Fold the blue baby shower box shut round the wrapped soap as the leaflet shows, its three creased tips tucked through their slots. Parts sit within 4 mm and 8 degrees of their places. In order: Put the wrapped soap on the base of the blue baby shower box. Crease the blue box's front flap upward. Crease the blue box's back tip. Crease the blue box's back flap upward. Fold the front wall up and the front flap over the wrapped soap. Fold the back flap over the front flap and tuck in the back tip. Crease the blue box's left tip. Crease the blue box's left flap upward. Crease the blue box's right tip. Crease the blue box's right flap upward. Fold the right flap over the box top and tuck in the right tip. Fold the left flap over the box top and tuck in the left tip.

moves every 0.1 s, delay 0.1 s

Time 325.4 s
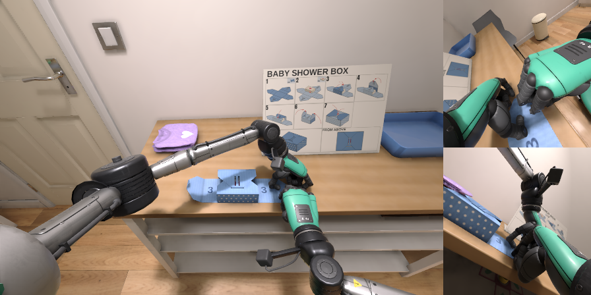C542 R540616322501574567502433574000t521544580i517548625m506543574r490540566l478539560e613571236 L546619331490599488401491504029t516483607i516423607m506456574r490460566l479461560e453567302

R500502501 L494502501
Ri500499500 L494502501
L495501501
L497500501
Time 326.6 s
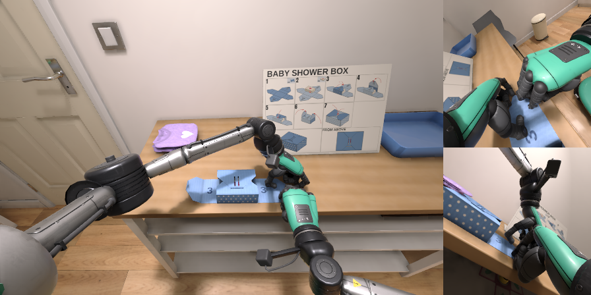C542 R540616322501574567502433574000t521544580i517548624m506543574r490540566l478539560e613572236 L543617331490599488401490504030t516483607i516420609m506456574r490460566l479461560e450567302

Li501505499
hold
Li500505499
Li500505499
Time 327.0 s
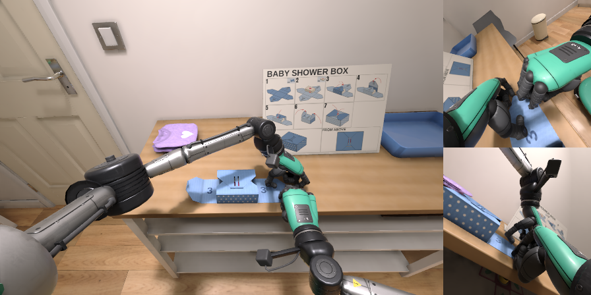C542 R540616322501574567502433574000t521544580i517548624m506543574r490540566l478539560e613572236 L543617331490599488401491504029t516483607i516422608m506456574r490460566l479461560e450567302

hold
Ri499502500
hold
hold
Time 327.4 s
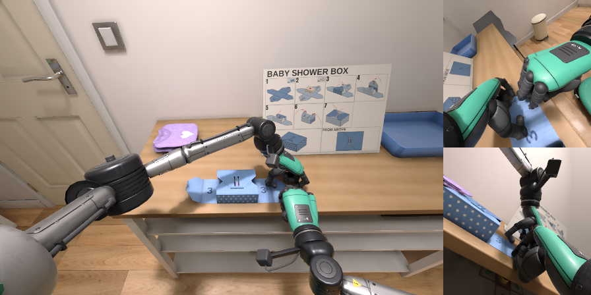C542 R540616322501574567502433574000t521544580i517548625m506543574r490540566l478539560e613572236 L543617331490599488401491504028t516483607i516424607m506456574r490460566l479461560e450567302

Li500502501
Li500501501
hold
hold
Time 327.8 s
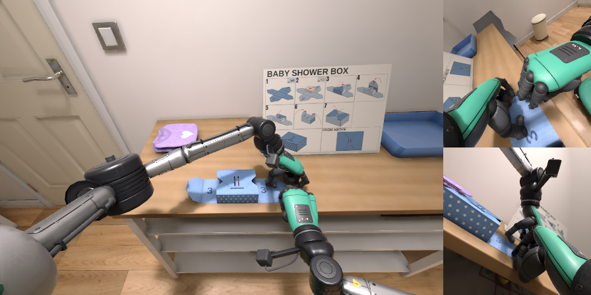C542 R540616322501574567502433574000t521544580i517548625m506543574r490540566l478539560e613572236 L543617331490599488401491504028t516483607i516424607m506456574r490460566l479461560e450567302

Li500501500
Ri499502500
Ri499503500 L503502500
L507503501
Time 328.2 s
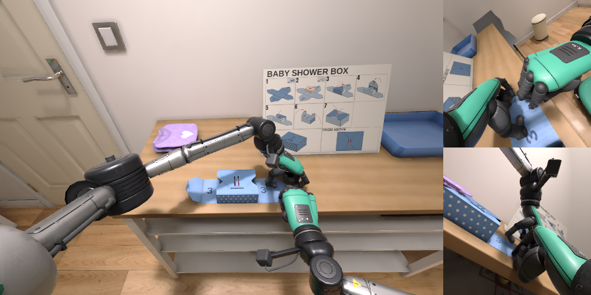C542 R540616322501574567502433574000t521544580i517548625m506543574r490540566l478539560e613572236 L543617331490599488401491504028t516483607i516423607m506456574r490460566l479461560e451567302

Ri499504501 L507504501i500501500
L504505501i500499500
L499504500
L495502500
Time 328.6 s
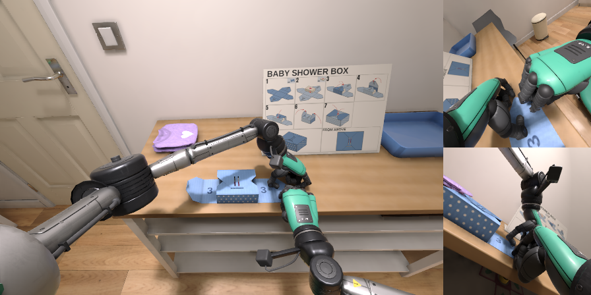C542 R540616322501574567502433574000t521544580i517549625m506543574r490540566l478539560e613572236 L545619331490599488401490504028t516483607i516424607m506456574r490460566l479461560e453567302

L494501500i500499500
L495500500
Ri499504501 L497499500
L498497500i500501501
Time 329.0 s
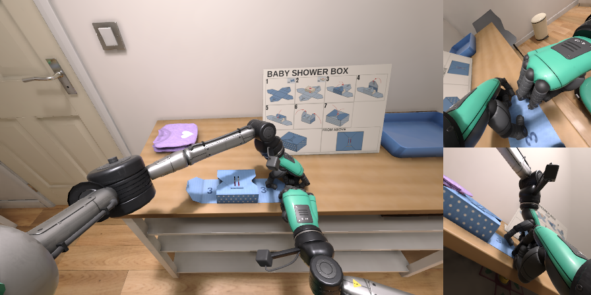C542 R540616322501574567502433574000t521544580i517549625m506543574r490540566l478539560e613572236 L543619331490599488401491504029t516483607i516422607m506456574r490460566l479461560e451568302

L498495500
Ri499503500 L497494501
L496495501
L495496500
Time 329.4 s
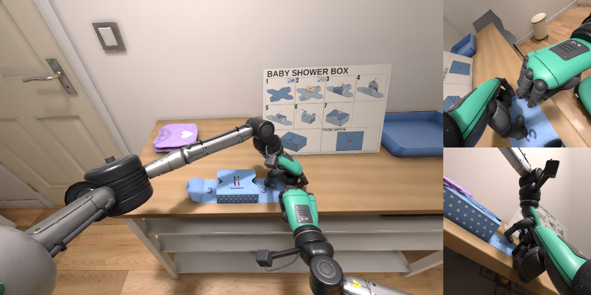C542 R540616322501574567502433574000t521544580i517550625m506543574r490540566l478539560e613572236 L542617331490599488401490504029t516483607i516422608m506456574r490460566l479461560e449567302

L494499500i500501499
Ri499504501 L494502500
L494504500
L494505500
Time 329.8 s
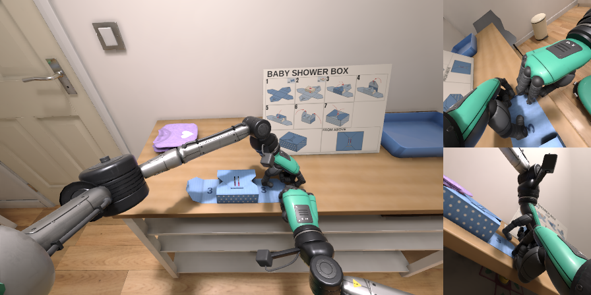C542 R540616322501574567502433574000t521544580i517550625m506543574r490540566l478539560e613572236 L539617331490599488401490504028t516483607i516423607m506456574r490460566l479461560e447568302

Ri499503500 L496505501
L498505501
L500503500
Li500499501
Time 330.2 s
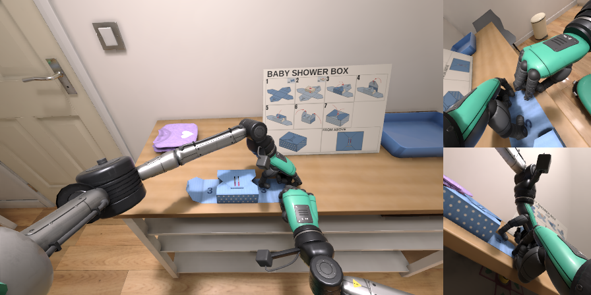C542 R540616322501574567502433574000t521544580i517550625m506543574r490540566l478539560e613572236 L538619332490599488401491504028t516483607i516423607m506456574r490460566l479461560e446568301

Ri499504501
hold
Li499499501
Ri499503500
L501499500
L502497500i499498502
R501498500 L505496500
R500495500 L508496500i500500499
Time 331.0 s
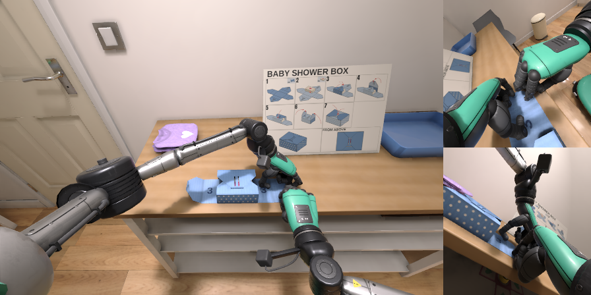C542 R540616322501574567502433574000t521544580i517550625m506543574r490540566l478539560e613571236 L538618331490599487401490504029t516483607i516422608m506456574r490460566l479461560e447568302

R495494500 L510497499i500501499
R489493499i500501500 L509499499
R483495498 L506500499
R480497498i500501500
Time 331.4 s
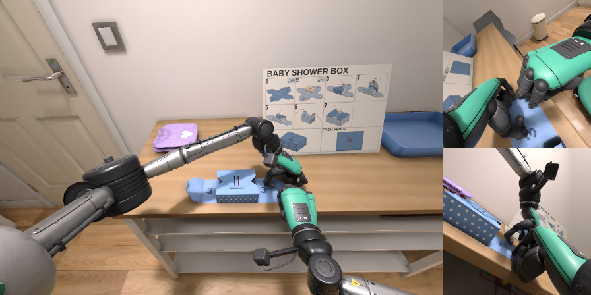C542 R537614322501574567502433574000t521544580i517548624m506543574r490540566l478539560e611573237 L542617331490599487401490504029t516483607i516423608m506456574r490460566l479461560e450567302

R486499498 L500500500
Ri500502501
Ri500502501
hold
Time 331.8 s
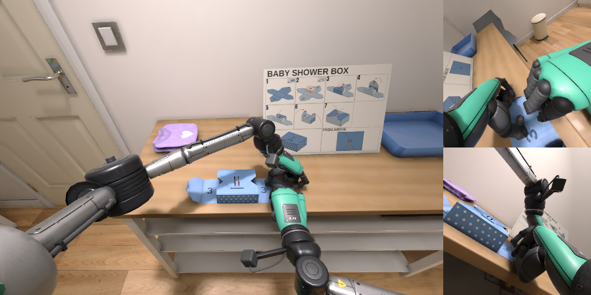C542 R532613321501574567502433574000t521544580i518547624m506543574r490540566l478539560e609575239 L542617331490599488401490504029t516483607i516423608m506456574r490460566l479461560e450567302

R499500500 L500500500
R499502501 L499502500
R500504502i500499500 L499504500
R501505502 L499505500
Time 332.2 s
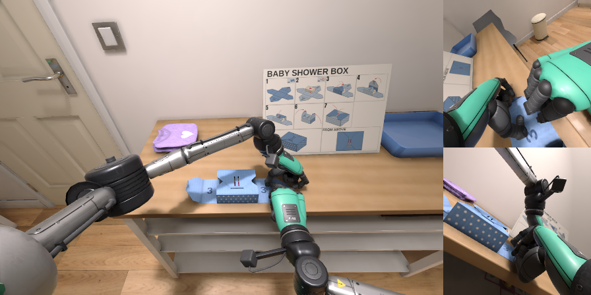C542 R532614321501574567502433574000t521544580i518548625m506543574r490540566l478539560e609575239 L542618331490599488401490504029t516483607i516423608m506456574r490460566l479461560e450568301

R501505502 L500504500
R500505502 L500503500
R499504501 L499502500
R500503500i499502500e500498503 L496502500
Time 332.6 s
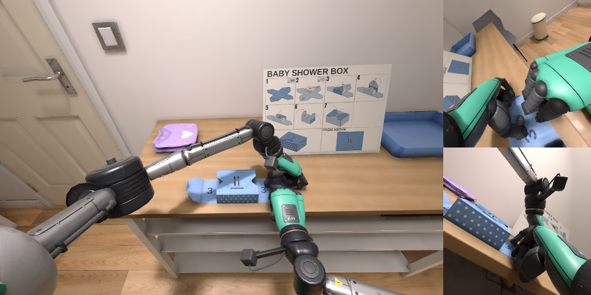C542 R532616322501574567502433574000t521544580i518547624m506543574r490540566l478539560e608576239 L542619332490599488401491504028t516483607i516423607m506456574r490460566l479461560e450568301

L494502500
L494502501
Ri499503501 L495502501
Ri499502501 L497500500i500500501
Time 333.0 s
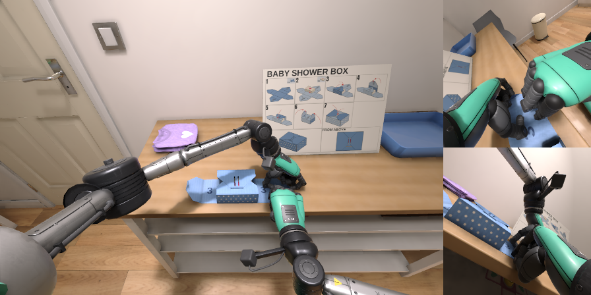C542 R532616322501574567502433574000t521544580i517547624m506543574r490540566l478539560e608575240 L541619332490599488401491504029t516483607i516423607m506456574r490460566l479461560e449568301

Ri499502501 L498498500
L501498500
L505498500
L506500500
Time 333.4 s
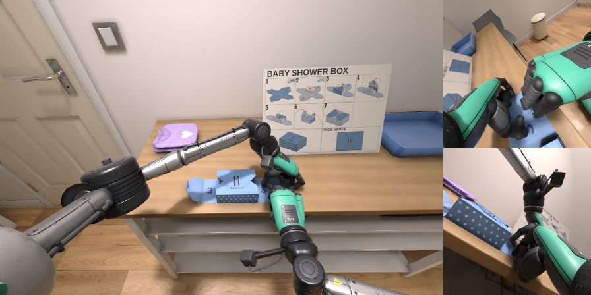C542 R532616322501574567502433574000t521544580i517549625m506543574r490540566l478539560e608575240 L540619331490599488401490504029t516483607i516422608m506456574r490460566l479461560e448568301

L504503501
Ri500501500 L500503501
L496502500e496498501
L494502500
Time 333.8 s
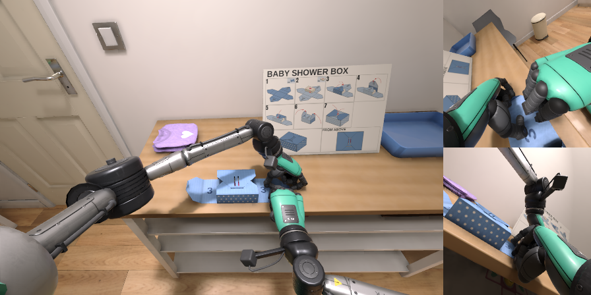C542 R532616322501574567502433574000t521544580i517548625m506543574r490540566l478539560e608575240 L542619332490599488401491504028t516483607i516423608m506456574r490460566l479461560e450568301

L493501500
L494501500
L497499501
L498496501i500501500
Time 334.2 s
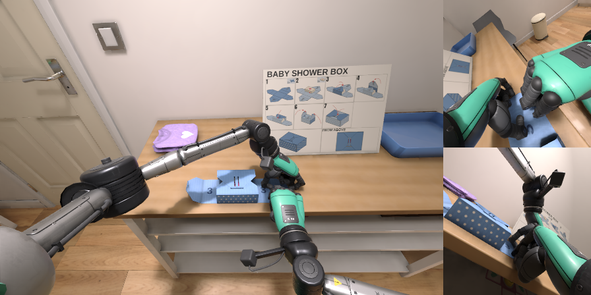C542 R532616322501574567502433574000t521544580i517547624m506543574r490540566l478539560e608575240 L540619332490599488401491504029t516483607i516421608m506456574r490460566l479461560e448568302

L498492500i500502499
L496486500
L494483500i500503499
Ri499503501 L490482501
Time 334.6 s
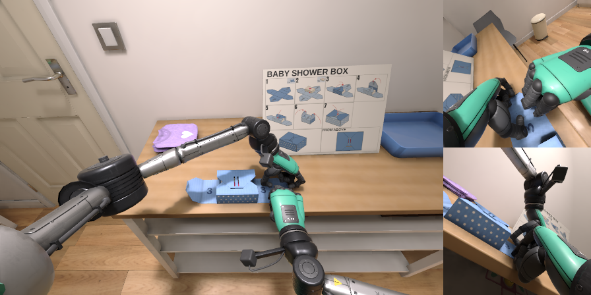C542 R532616322501574567502433574000t521544580i517547624m506543574r490540566l478539560e608575240 L539615332490599488401491504030t516483607i516421608m506456574r490460566l479461560e446566302

L488484500i500504499
L485487501
L485490500
L489494500i500502501
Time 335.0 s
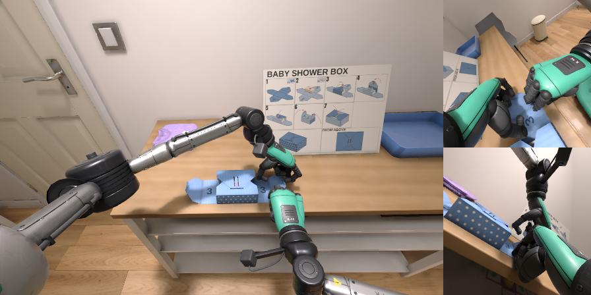C542 R532616322501574567502433574000t521544580i517550625m506543574r490540566l478539560e608575240 L534608332490599488401491504028t516483607i516423606m506456574r490460566l479461560e441565303

Ri500500499 L495498500
Ri500499499
hold
Ri499501500 Li500500501
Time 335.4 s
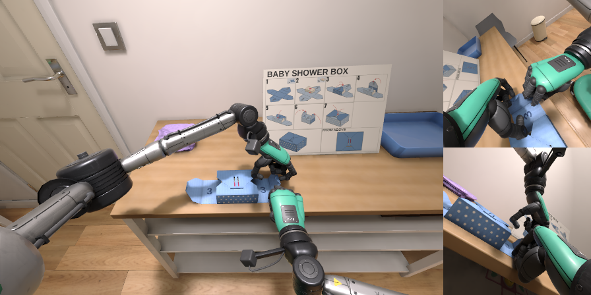C542 R532616322501574567502433574000t521544580i517549625m506543574r490540566l478539560e608575240 L532607332490599488401491504028t516483607i516425607m506456574r490460566l479461560e439564303

Li500499501
hold
Ri499502500 L503499501
L506497501i499499500
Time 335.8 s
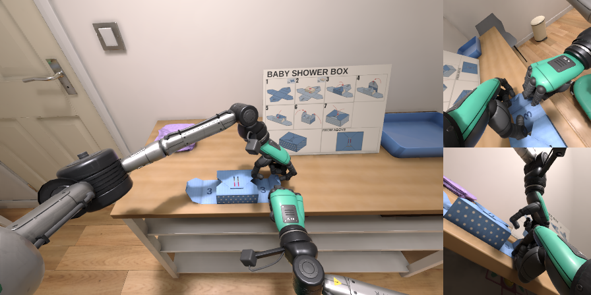C542 R532616322501574567502433574000t521544580i517548625m506543574r490540566l478539560e608575240 L532607332490599487401491504028t516483607i516424608m506456574r490460566l479461560e440564303

L506490503
R501500500i499503500 L503483506
R501497498 L491480512502499498500
R502492496i499504501 L477482519504499497500e479491501
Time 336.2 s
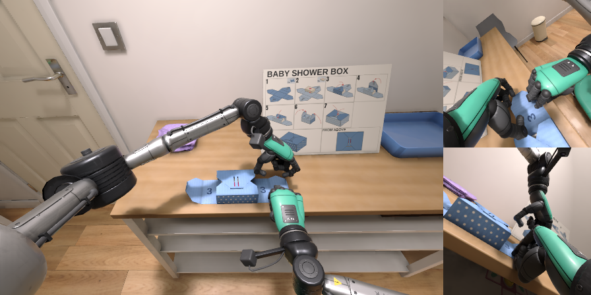C542 R532616322501574567502433574000t521544580i517548625m506543574r490540566l478539560e609575240 L533602333490599488401491504029t516483607i516423608m506456574r490460566l479461560e441562304

R506488490500498500500 L465486525505498496500
R513486483501497500500i500502501 L460488528505498496500
R523489484i500501500 L459491528504499496500
R531493490500499500500i500499500 L461491527505499496500
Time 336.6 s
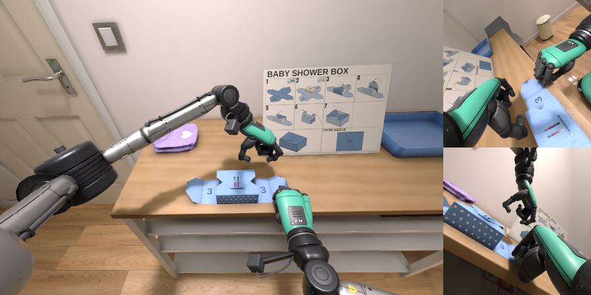C542 R536611317500574567500433574000t521544580i517549625m506543574r490540566l478539560e615570233 L519596344496600495400496501029t516483607i516423608m506456574r490460566l479461560e429560302

R530499503 L469494522504499497500
R525503514 L479496515502499498500
R517507521e502494504 L489499508
R509508523
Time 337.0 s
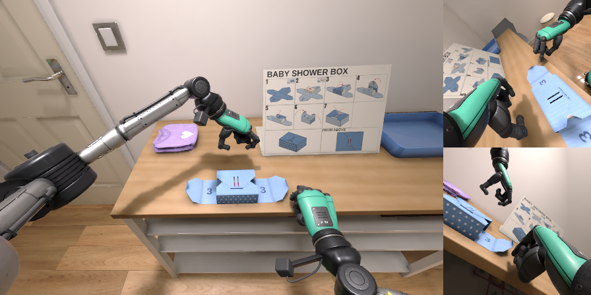C542 R547611319499574567499433574000t521544580i517548625m506543574r490540566l478539560e619565228 L508594352500600499400500500029t516483607i516423608m506456574r490460566l479461560e423559301

R503506519
R500503512 L500499500501500500500
R499501505
hold
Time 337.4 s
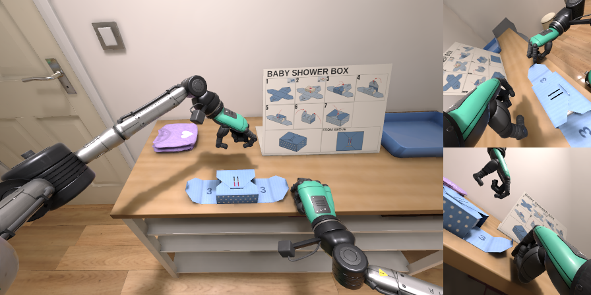C542 R549614327499574567499433574000t521544580i517548624m506543574r490540566l478539560e618566232 L507594353500600500400500500029t516483607i516423608m506456574r490460566l479461560e422559300

hold
R500500500
hold
R496500499
R491500499
R486498499
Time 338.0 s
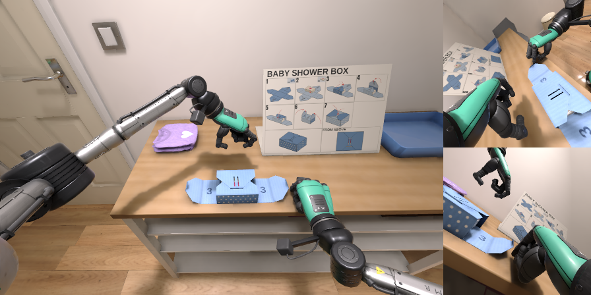C542 R548614327499574567499433574000t521544580i517548624m506543574r490540566l478539560e617566232 L507594353500600500400500499029t516483607i516423608m506456574r490460566l479461560e422559301

R483495499
R482490499
R484485499
R484483500e495499512
